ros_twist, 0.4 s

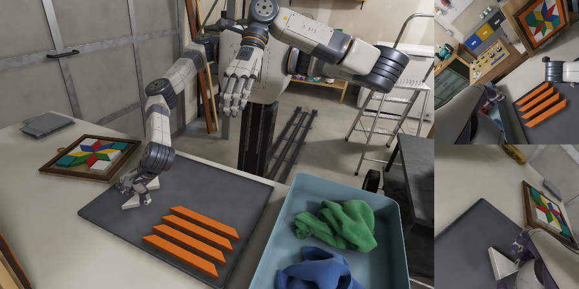R 664 -149 21, 0 0 -100, -1 -100 0, 30, tips 16 16 107, 16 78 107, 6 44 74, -10 40 66, -21 39 59. L 525 113 359, 0 0 -100, -100 0 0, 96, tips 15 12 123, 21 -106 124, 4 -106 125, -13 -107 122, -28 -104 102. Base. Camera 1102 347 608, -77 -37 -52, -45 89 3

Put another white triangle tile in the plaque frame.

right_twist: {linear: {x: 0.000, y: 0.000, z: -0.018}, angular: {x: -0.01, y: -0.01, z: 0.00}}
right_gripper: {position: 0.030}
right_thumb: {thumb_x: 0.000, thumb_y: 0.000, thumb_z: 0.000}
right_index: {index_x: 0.000, index_y: 0.000, index_z: 0.000}
right_middle: {middle_x: 0.000, middle_y: 0.000, middle_z: 0.000}
right_ring: {ring_x: 0.000, ring_y: 0.000, ring_z: 0.000}
right_little: {little_x: 0.000, little_y: 0.000, little_z: 0.000}
left_twist: {linear: {x: 0.000, y: 0.000, z: 0.000}, angular: {x: 0.00, y: 0.00, z: 0.00}}
left_gripper: {position: 0.096}
left_thumb: {thumb_x: 0.000, thumb_y: 0.000, thumb_z: 0.000}
left_index: {index_x: 0.000, index_y: 0.000, index_z: 0.000}
left_middle: {middle_x: 0.000, middle_y: 0.000, middle_z: 0.000}
left_ring: {ring_x: 0.000, ring_y: 0.000, ring_z: 0.000}
left_little: {little_x: 0.000, little_y: 0.000, little_z: 0.000}
cmd_vel: {linear: {x: 0.000, y: 0.000}, angular: {z: 0.000}}
